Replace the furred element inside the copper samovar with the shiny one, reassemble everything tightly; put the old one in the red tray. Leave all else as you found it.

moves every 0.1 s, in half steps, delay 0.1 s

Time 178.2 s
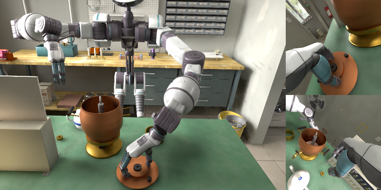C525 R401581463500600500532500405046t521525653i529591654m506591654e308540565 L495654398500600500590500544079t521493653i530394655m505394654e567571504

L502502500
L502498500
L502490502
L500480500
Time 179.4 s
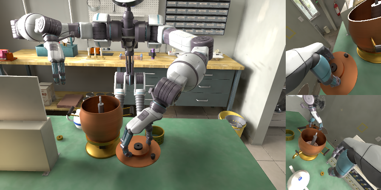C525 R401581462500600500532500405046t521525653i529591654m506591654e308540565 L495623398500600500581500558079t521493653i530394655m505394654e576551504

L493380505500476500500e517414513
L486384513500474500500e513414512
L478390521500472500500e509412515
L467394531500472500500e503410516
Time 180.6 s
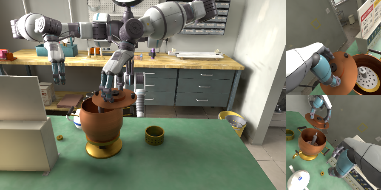C525 R401582463500600500532500405046t521525653i529591654m506591654e308540565 L468579424500600500537500593079t521493653i530394655m505394654e573503511

L431508565500482500500e447468492
L440514557502482500500e449478490
L456522544502488500500e461492489
L471524526502492500500e478500492
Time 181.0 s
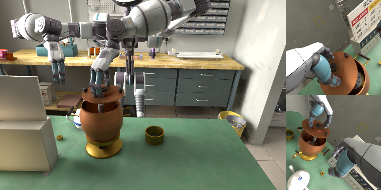C525 R401581463500600500532500405046t521525653i529591654m506591654e308540565 L454581437500600500525500597079t521493653i530394655m505394654e563496510

L488520513e487502495
hold
L500500502
hold
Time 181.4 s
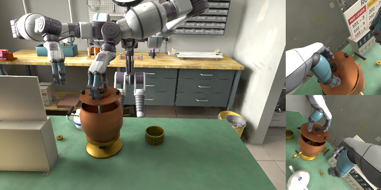C525 R401581462500600500532500405046t521525653i529591654m506591654e308540565 L452584439501600500522499597079t521493653i530394655m505394654e559496509

hold
L496500501498500502500
L494502501
L496506501
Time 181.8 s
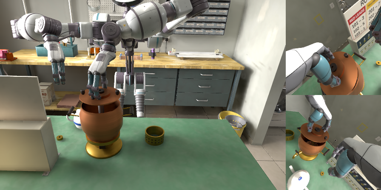C525 R401581463500600500532500405046t521525653i529591654m506591654e308540565 L451585439500600500522500597079t521493653i530394655m505394654e560497509

L498506500
L500508500
L500508500
hold
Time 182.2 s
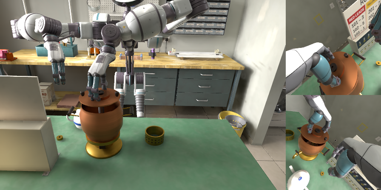C525 R401581462500600500532500405046t521525653i529591654m506591654e308540565 L451587439500600500522500597079t521493653i530394655m505394654e559498508

hold
hold
R497520496 L500504500
R492544491500496500500 L498510500
R487578486500492500500 L498514500
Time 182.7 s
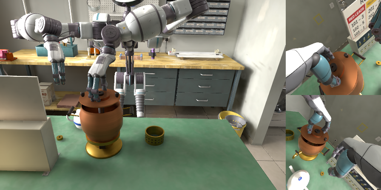C525 R401582462500600500532500405046t521525653i529591654m506591654e308540565 L451587439499600500522500597079t521493653i530394655m505394654e559498508

R484596481500490500500e497520505 L498512500
R482612481500490500500 L500512500
R484612479500490500500 L500512500
R484614479500490500500
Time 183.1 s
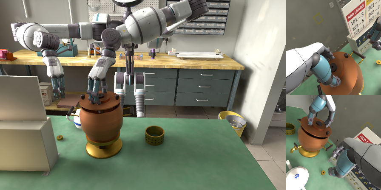C525 R398601459500600500538500408046t521525653i529591654m506591654e308545565 L451591439500600500522500597079t521493653i530394655m505394654e559500507

R484612479500488500500
R482612479498488498500e508528488 L500502500500500498500
R484612481498490498500e507522486
R484608481498492500500
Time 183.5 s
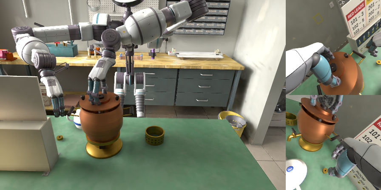C525 R395624455500600501546501411046t521525653i529591654m506591654e309551563 L451591439500600500522500597079t521493653i530394655m505394654e559501507

R487602484500492500500
R491578487500494500500 L500500500
R493556493498496500500
R497528496498498500500
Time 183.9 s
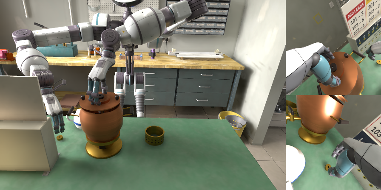C525 R392644451500600501550501414046t521525653i529591654m506591654e311557559 L451591439500600499522500597079t521493653i530394655m505394654e558500507

R500510498
hold
hold
R498518502 L500504500500500502500
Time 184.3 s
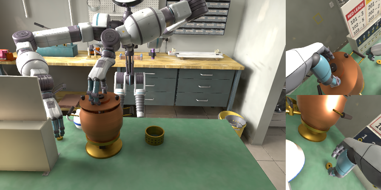C525 R392648451500600500551500414046t521525653i529591654m506591654e312558559 L451591439500600500522500597079t521493653i530394655m505394654e558500507

R498536502 L500506500e502502500
R498544502 L500510500500500502500e498502498
R500536500 L500514500
R498530500 L500516500
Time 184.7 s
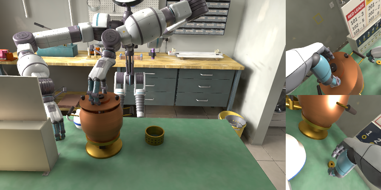C525 R392654451500600500551500414046t521525653i529591654m506591654e312560558 L451591439499600499522501597079t520494653i530394655m505395654e559500507

R500524500 L500520500
R500512498 L500526500
R500506498 L500528500
L500530500
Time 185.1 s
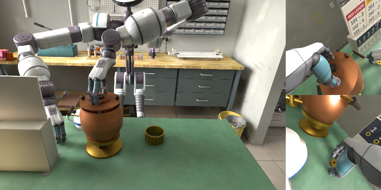C525 R392658452500600500551500414046t521525653i529591654m506591654e313562557 L451591439499600499522501597079t520494653i529394655m505395654e559501507

hold
hold
hold
Rt500502500i500499500 L500500502t502480500i500511500m501506500
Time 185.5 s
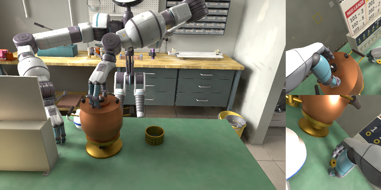C525 R392658451500600500551500414046t522525653i529591654m506591654e313562557 L451595439499600499522501597079t520494653i530394655m505395654e559502506

Rt500505500i500496500m500496500 Lt500494500i500504500m500502500
Lt500501500i499500500m500500499
Rt500504500i500496500m500496500 Li499500500m500499500
Rt500504500i500496500m500496500 Lt500501500i500499500
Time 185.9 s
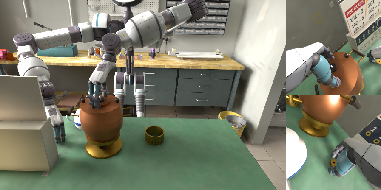C525 R392658451500600500551500414038t522529653i529587654m506588654e313562557 L451595439499600499522501597082t520495653i529393655m505393654e559502506

R500500500i500496500m500496500 Lm500499500
Rt499503500i500496500m500496500 Lt500502500i500497500m500497500
Rt499504500i500496500m500496500 Lt500506500i500492500m500492500
Ri500496500m500496500 Lt501508500i500490500m500489500
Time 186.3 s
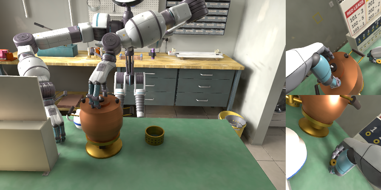C525 R392658451500600500551500414030t521533653i529583654m506583654e313562557 L451595439499600500522501597086t520497653i529391655m505391654e559502506

Rt500504500i500496500m500496500 Lt501504500m501490500
Rt500501500i500495500m500496500 Li500497500m501493500
Ri501500500m500501500 Lm500498500
Rt501509497i500495498m500499499 Lm500501500
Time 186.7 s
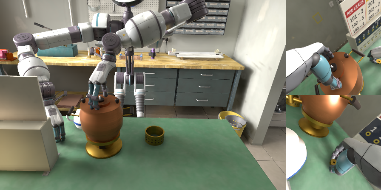C525 R392658451500600500551500414024t521534653i529578655m506579654e313562557 L451595439499600500522501597102t521503653i529382655m506380654e559502506

Rt502519495i500491497m500496498 Lm500502501
R500500500t502523493i500486496m500493498 L500498500m500503501
R500496500t501515496i500490497m501495498 L500482500
R500490500t501513496m501494498 L500462500e504480509
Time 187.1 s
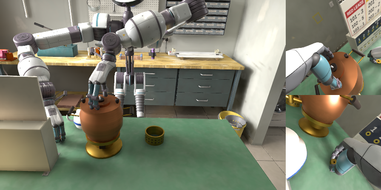C525 R392658451500600500551500414021t521538652i530578654m505580654e313562557 L451595439499600500522501597100t521502653i529382655m506382655e559502506

R500476500 L507446493498502502500e513474516
R500460502500498500500e495480505 L517444484495506503500m500499500e526478519
R502436512500492500500 L540450467489514506500e556494524
R505410517500486500500t502517496i499490497 L559450449482520510500e579506529
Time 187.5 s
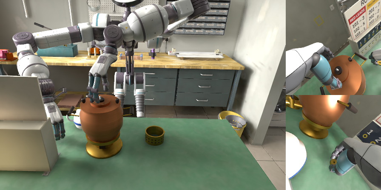C525 R391652452500600500552500415021t521537652i530578654m506580654e312560558 L453585437498600497525503597100t521503653i529382655m506382655e561498508

R505400525500480500500t502519495i499488497m500493498 L572472441480524512500e585526526
R507392527500478500500t502521494i499487496 L571490439478526513500
R506392531502476500500m500492497 L569514439476526513500
R506390531502474500500 L567530440474528513500
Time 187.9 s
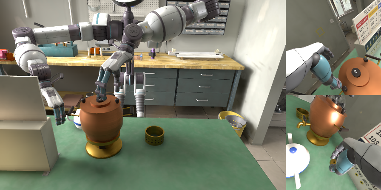C525 R393632457500600499563500422021t521538653i530578654m506580654e309553564 L466579424489598484541519589100t521502653i529382655m506382655e577502514

R514388528502470500500 L567546440475528515500e569572517
R525388524502468500500 L568556442476528515500e553570512
R544392514502466500500e509474476 L566560444476526515500e543564510
R556402503502464500500e519476453 L561566449478524513500e527560503
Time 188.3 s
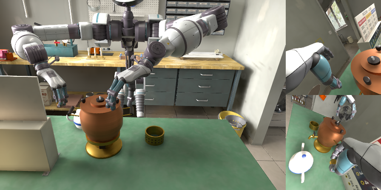C525 R396609462500600499578499437021t521538653i530578654m505579654e307548568 L479588412475592471554538575100t521502653i529382655m506382655e590515517

R573408485502464500500 L547550458482520510500e515538501
R583422477502464500500 L533540471487514507500
R593438467502466500500 L515522485
R598450460500468500500 L507510495498502502500
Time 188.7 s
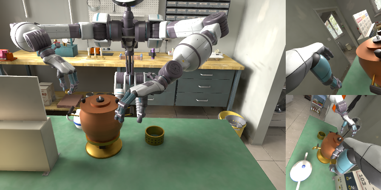C525 R411592459500600500591500458021t521538653i530578654m505579654e313543556 L488597404466587464560550562100t521502653i529382655m506382655e594523517

R601460455500470500500e571486396
R599466454500472500500e574484402
R596474452500474500500e576488409
R593482455500476500500e579496415
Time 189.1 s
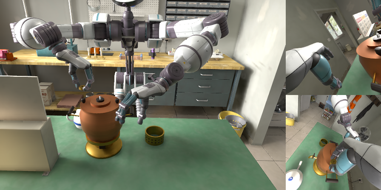C525 R431584450500600500598500478021t521538653i530578654m505579654e326541535 L488598404465587464560550562100t521502653i529382655m506382655e594524517

R587488458500478500500e577498425
R576498462498480500500e573502434
R554512473498486500500e552506455
R532518485500492500500e530508476
